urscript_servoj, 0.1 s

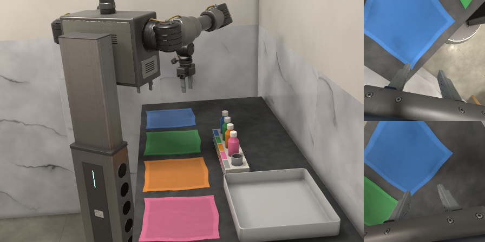R joints 94 13 -114 98 -67 1 88, 499 -109 161, 0 0 -100, 100 -7 0, 57. L joints 92 13 -110 115 -72 -7 70, 417 96 161, 0 0 -100, -85 52 0, 59. Torso joints 836. Base. Camera -1403 -1081 855, 82 44 -38, 45 -89 -5
servoj([1.6465, 0.2244, -1.9857, 1.7114, -1.1706, 0.0198, 1.5445]) # right
rq_move(123) # right
servoj([1.6012, 0.2222, -1.9161, 2.0103, -1.2502, -0.1162, 1.2160]) # left
rq_move(119) # left
set_torso([0.836])
set_base([0.000, 0.000, 0.0000])

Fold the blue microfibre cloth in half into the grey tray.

servoj([1.6346, 0.2164, -2.0051, 1.7028, -1.1500, 0.0088, 1.4485]) # right
rq_move(119) # right
servoj([1.5914, 0.1864, -1.9388, 1.9861, -1.2277, -0.1265, 1.3998]) # left
set_torso([0.834])
set_base([0.000, 0.000, 0.0003])
